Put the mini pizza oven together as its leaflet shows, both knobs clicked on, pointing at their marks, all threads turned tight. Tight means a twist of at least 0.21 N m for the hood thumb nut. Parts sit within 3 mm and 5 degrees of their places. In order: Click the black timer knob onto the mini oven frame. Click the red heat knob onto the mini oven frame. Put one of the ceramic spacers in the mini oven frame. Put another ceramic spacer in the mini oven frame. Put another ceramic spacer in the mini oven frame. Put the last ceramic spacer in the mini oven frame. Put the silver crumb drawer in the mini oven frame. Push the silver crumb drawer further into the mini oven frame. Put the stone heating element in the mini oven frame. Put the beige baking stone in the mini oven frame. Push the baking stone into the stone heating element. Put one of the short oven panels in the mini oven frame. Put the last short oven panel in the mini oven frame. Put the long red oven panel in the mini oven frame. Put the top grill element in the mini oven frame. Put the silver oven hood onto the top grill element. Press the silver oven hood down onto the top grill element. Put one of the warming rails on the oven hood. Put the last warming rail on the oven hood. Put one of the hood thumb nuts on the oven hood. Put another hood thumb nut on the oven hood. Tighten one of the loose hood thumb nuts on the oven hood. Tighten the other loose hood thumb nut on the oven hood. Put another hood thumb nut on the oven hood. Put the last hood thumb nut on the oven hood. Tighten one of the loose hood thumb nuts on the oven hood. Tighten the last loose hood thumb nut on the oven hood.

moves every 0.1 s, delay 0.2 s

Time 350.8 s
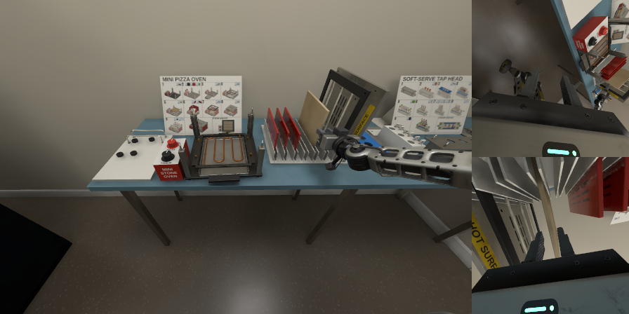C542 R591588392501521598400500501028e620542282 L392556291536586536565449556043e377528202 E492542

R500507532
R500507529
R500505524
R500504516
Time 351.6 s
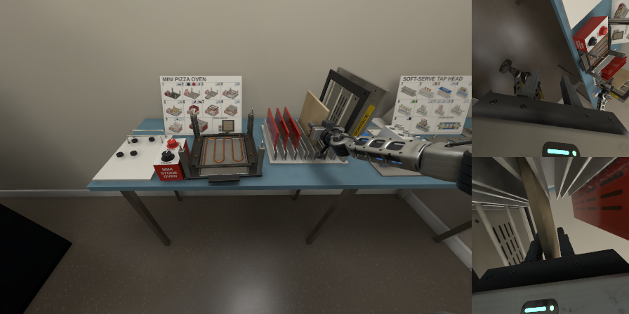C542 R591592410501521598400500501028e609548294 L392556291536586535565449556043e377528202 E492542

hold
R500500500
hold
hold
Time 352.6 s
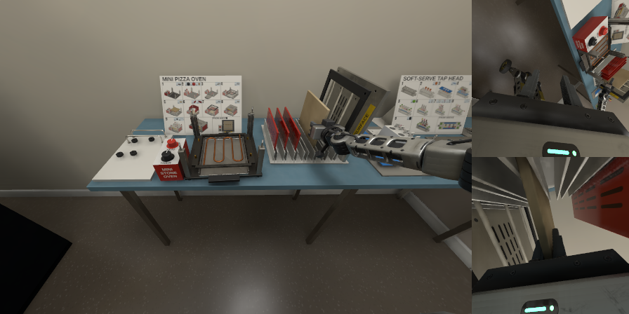C542 R591590409501526597400500501010e609544294 L392556291536586535565449557043e377528201 E492542

R500444496501500500500e510464492 Le500500501
R500438494e509465490
R499438494e508470489
R494443493504500502500e508479488 Le501498499
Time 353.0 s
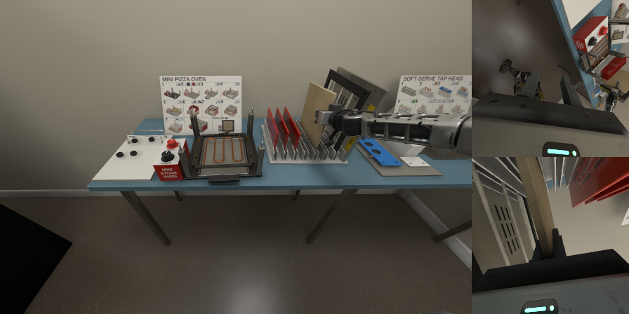C542 R591572407500532595400500500010e613529291 L392557291536586535565449557043e377529201 E492542

R488448493504500505500e507490490
R477459492504500510500e506498492
R466470491504499515500
R456483488504499520500
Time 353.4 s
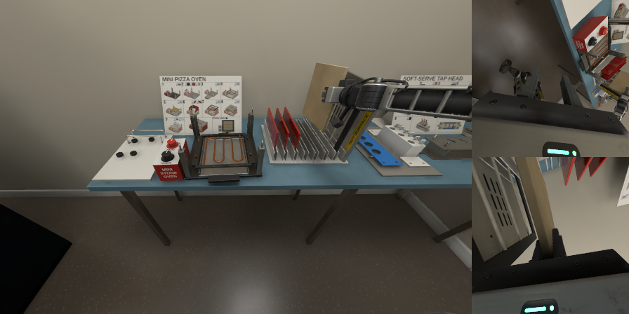C542 R587554404499531595400492501010e616521287 L391556291536586535565449557043e377528201 E492542

R451491485503499523500
R451496481502499524500
R453497477503499523500
R456498473503499521500
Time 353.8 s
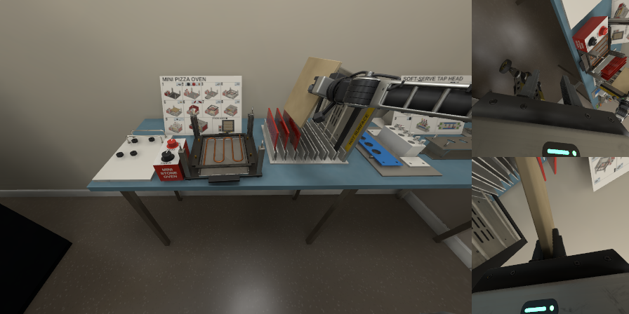C542 R564551396488527595410457501010e616525288 L392557291536586535565449557043e377528201 E492542

R459498470502499521500
R461498470502500520500
R461499471503500520500e496511506
R460499471502499520500e493510509
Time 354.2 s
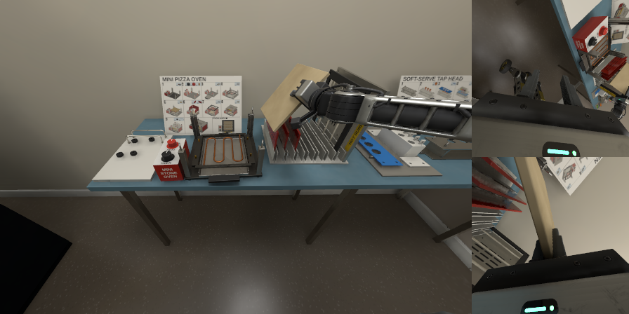C542 R549552386482522596424435501010e615530289 L392557291536586535565449557043e377528201 E492542

R460499470502499520500e490511511 Le500500500
R460500471502500520500e487514514
R460503473502499520500e484517516
R459509477502499519500e478521519
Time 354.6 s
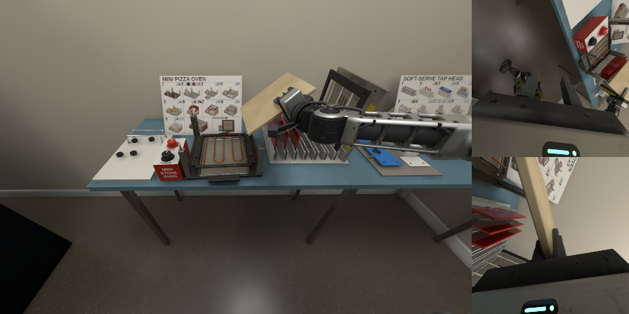C542 R532553373477515596447415501010e611535294 L392556291536586535565449557043e377528201 E492542

R459515481502500518500e472526521
R459522486502500517500e467531520
R460529490502500516500e465535516
R461531493502500515500e465535512
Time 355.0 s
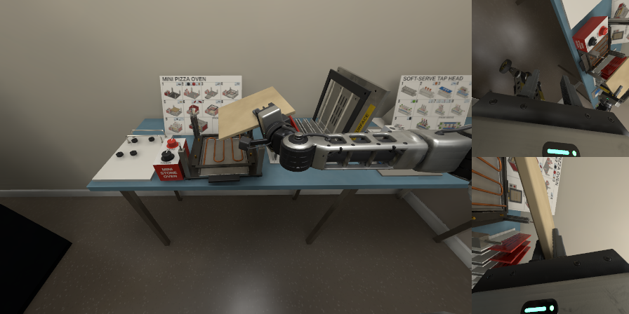C542 R515561365475508596471404501010e599546303 L392556291536586535565449557043e377528202 E492542

R463532493501500514500e464533508
R469534494501500512500e469531503
R477536495501499509500e475528498
R486537497500499506500e483524495
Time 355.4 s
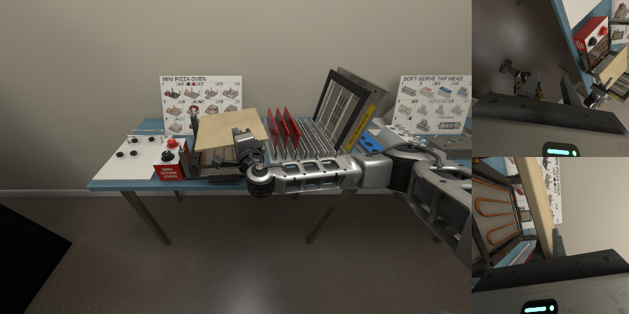C542 R499576363475504597492400502010e584560306 L392556291536586535565449557043e377528201 E492542

R493538498499500505500e488520494
R498536499e491518493
R500533499501500502500e493515493
R500524499501500501500
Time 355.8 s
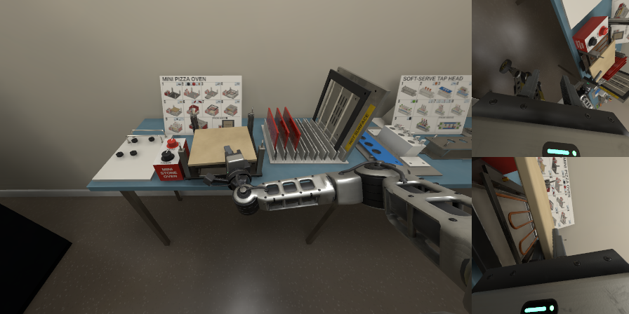C542 R495594362474505597498400505010e578570304 L392556291536586535565449557043e377528201 E492542

R500517499
R500508499502500501500
R500504499
hold
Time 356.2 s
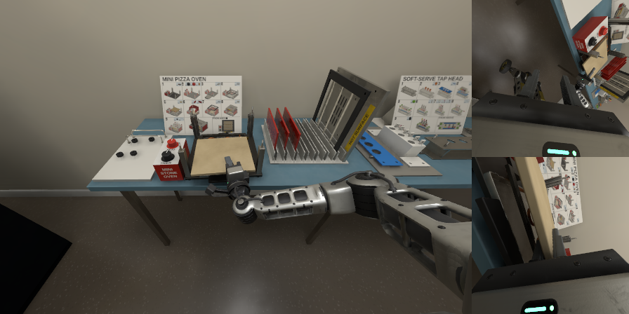C542 R495603362474506596499400506010e576574302 L392557291536586535565449557043e377528201 E492542

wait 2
R500497500503500501500
hold
R500499499504501501500
R500501498504503501500
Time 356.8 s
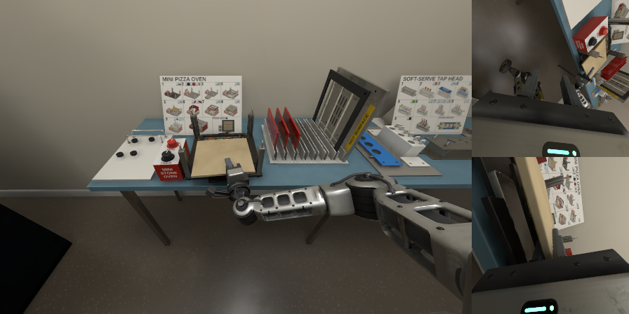C542 R495604362474505596499400505010e576574302 L392557291536586535565449557043e377528201 E492542

R500505499
R500507499503501501500
R500508499
R500508499
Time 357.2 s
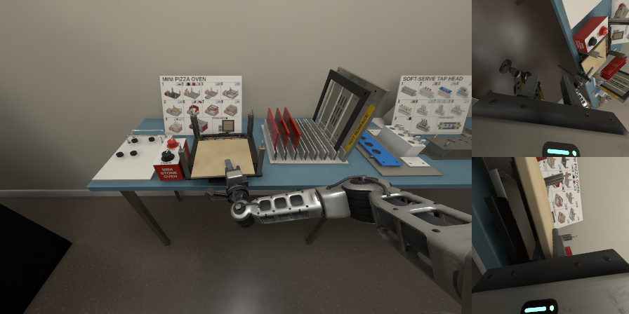C542 R495606362477504597499400504010e574576301 L392557291536586535565449557043e377528201 E492542

R500505500
R500503500501501500512
hold
R501502499
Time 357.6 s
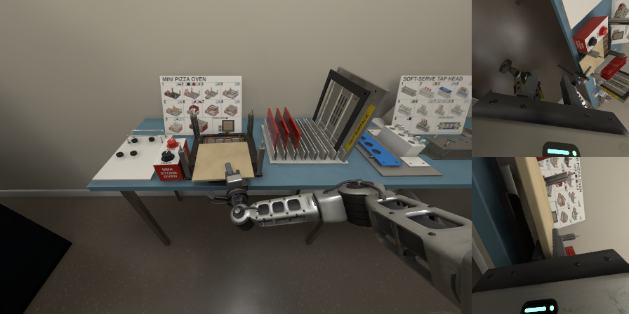C542 R495610362477503597500400503010e572578300 L392556291536586535565449557043e377528201 E492542

hold
R500502498
R500501493
R501500486
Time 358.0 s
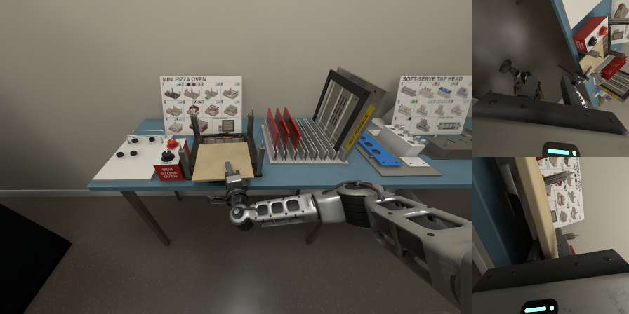C542 R495610362478502598500400502022e572578300 L392557291536586535565449556043e377528202 E492542

R503500478500502500500e502504497
R503500471501505500500e498507495
R503499467502508500500
R504499466502510501500
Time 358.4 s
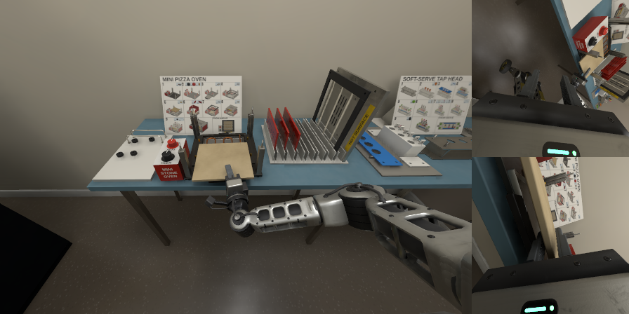C542 R496610355480502598500400502022e572580298 L392556291536586535565449557043e377528202 E492542

R504499471502510501500
R503499479502508500500
R502500489
R501500496
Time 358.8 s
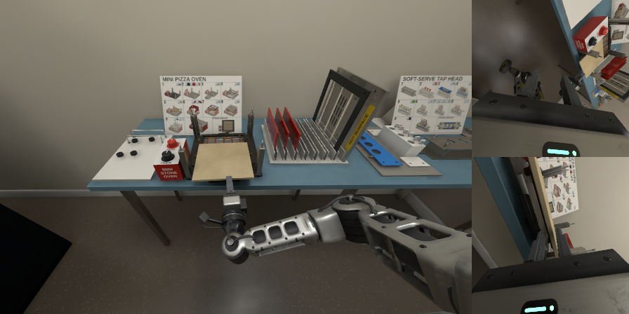C542 R497609342493499600501400499022e568586294 L392556291536586535565449556043e377528202 E492542

hold
hold
hold
hold
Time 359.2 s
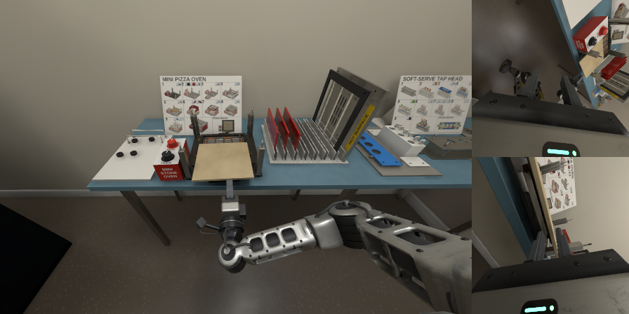C542 R498609340495499600500400499022e568587293 L392556291536586535565449556043e377528202 E492542

hold
R499500501
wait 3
R499500500501501492540
R498499500501501482540
R497499500501500472540e494491510
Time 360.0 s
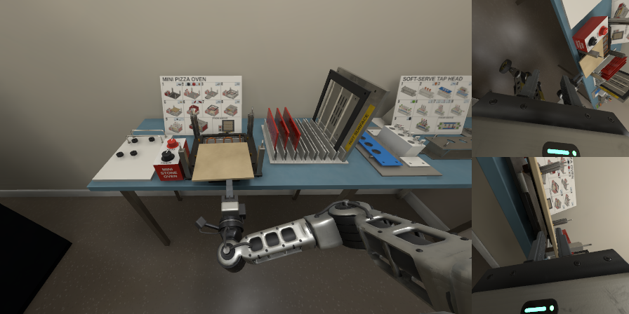C542 R497609340495499600499400499022e567587293 L392556291536586535565449556043e377528202 E492542

R496499499501500463540
R496499500502500458537
R496499500502500457500e489489512
R496499500502501456500
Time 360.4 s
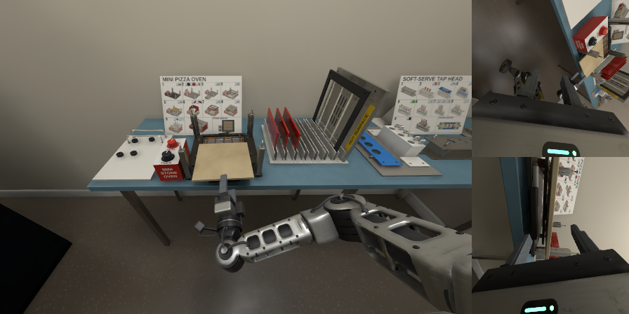C542 R496609340495499600454411497101e564583298 L392556291536586535565449556043e377528202 E492542

R495499500502501456500e492494505
R496499500502500457500e494496503
R496499499502500460500e496499501
R497499500502500468500e497500501
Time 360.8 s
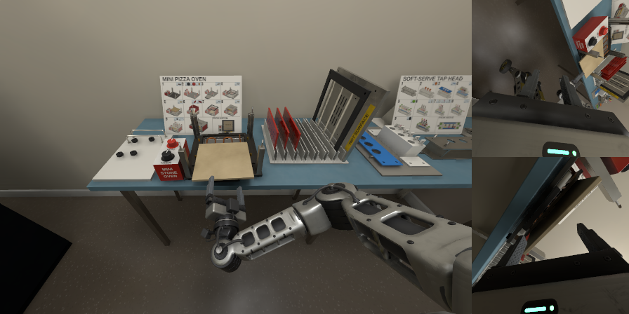C542 R494609340496500600410457496100e561580301 L392556291536586536565449556043e377528202 E492542

R498500500501500477500
R499500502500500488500
R499499505
R499499510
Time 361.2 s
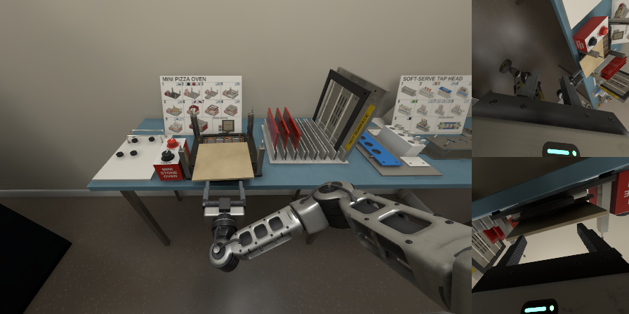C542 R493608340495500600400499495100e559579302 L392556291536586535565449557043e377528202 E492542

R500499513
R500500515
R499500515
R499500517
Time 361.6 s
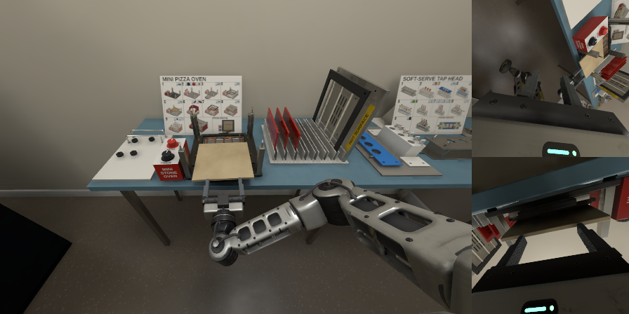C542 R493608345495500600400500495101e559578303 L392556291536586536565449556043e377528202 E492542

R499500517
R500499517
R500499517
R500500517
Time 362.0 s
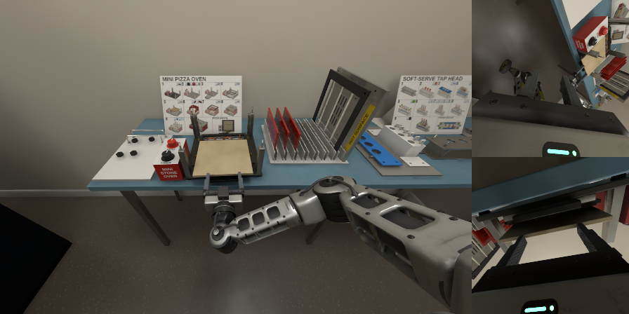C542 R492608351495500600400500495100e559576304 L392556291536586536565449556043e377528202 E492542

R499500517
R499500517
R499500517
R499500515
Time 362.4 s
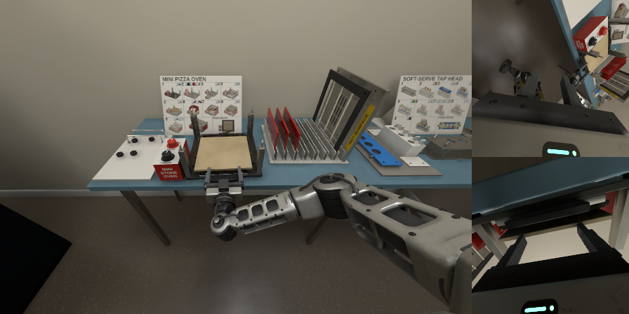C542 R492608358495500600400500495100e559575305 L392556291536586535565449556043e377528202 E492542

R499500513
R499500510
R500500508
R500500505
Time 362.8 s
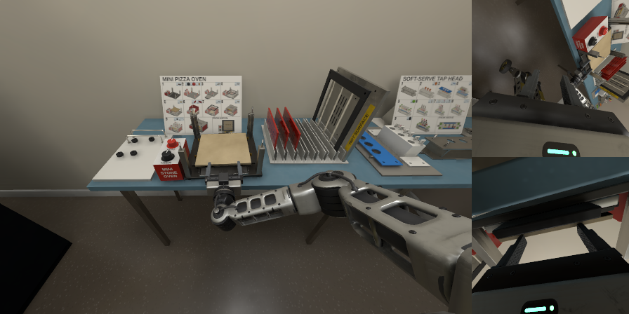C542 R492608365495500600400500495100e558574305 L392556291536586535565449556043e377528202 E492542

R500500504
hold
hold
hold
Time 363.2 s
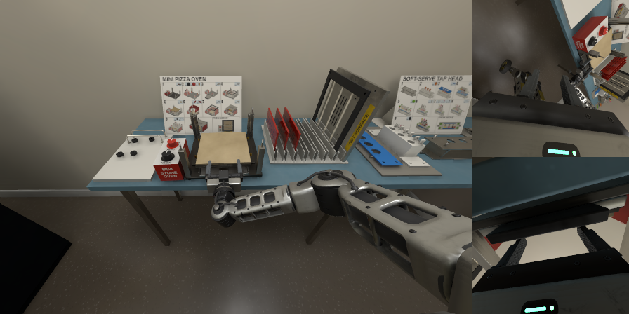C542 R492608366495500600400500495100e558574305 L392556291536586536565449556043e377528202 E492542

R500498499e498496502
R500496495
R500493487
R502490480
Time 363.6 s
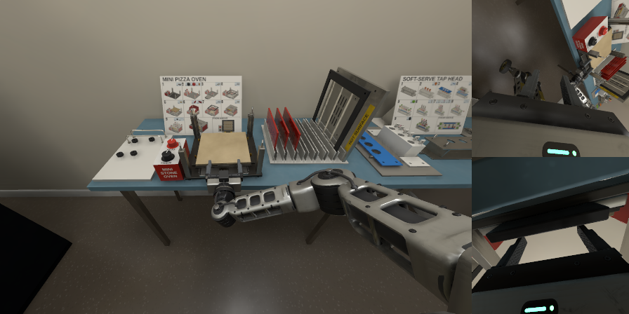C542 R492607365495500600400500495100e558573306 L392557291536586535565449556043e377528202 E492542

R503484477
R505479477501500500460
R507473478501500500460
R509471481500501500460
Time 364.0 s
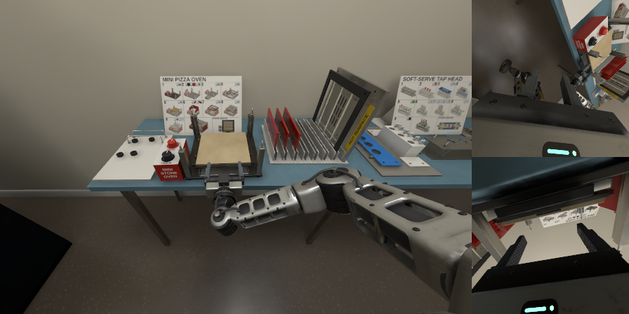C542 R493601356495500600400500495096e562572306 L392557291536586535565449556043e377528202 E492542

R508477486500501500463
R505486492
R502493497
hold
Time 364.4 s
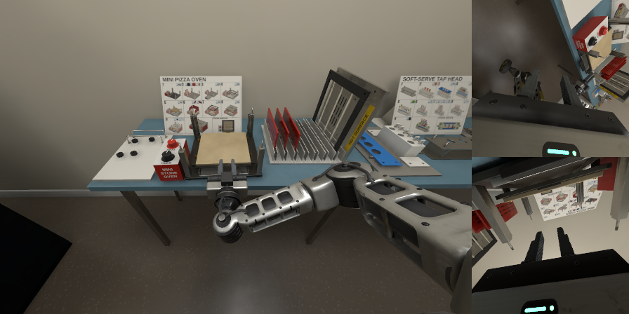C542 R496591350496500600400500496028e566569307 L392557291536586535565449556043e377528202 E492542

hold
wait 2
R499499500500499500500
R496498502501497501500
R493496505501496503500
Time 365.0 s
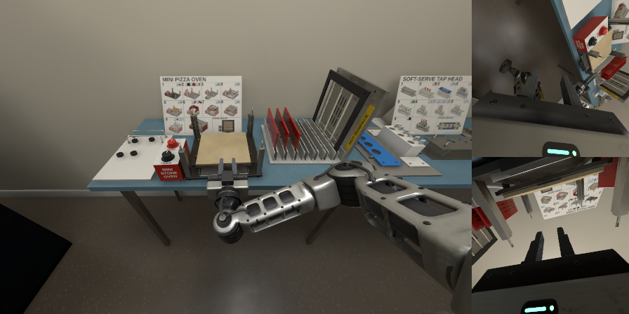C542 R496590349495500600400499495028e566569308 L392557291536586535565449556043e377528202 E492542

R491494507501494504500
R488492508501492505500
R485490509502491506500
R483489509502489507500
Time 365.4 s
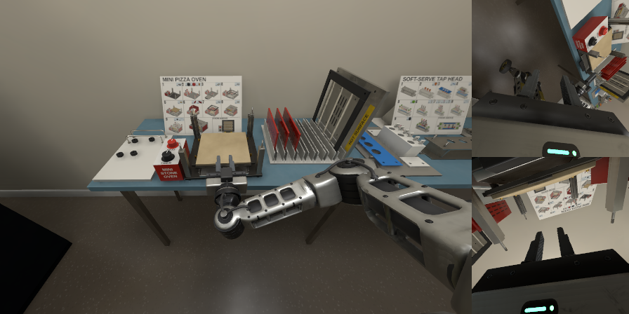C542 R492588352487498599401494487028e567567308 L392557291536586535565449556043e377528202 E492542

R481487510501487507500
R479485510501486507500
R477484509501485508500
R476484508500483508500e504485506
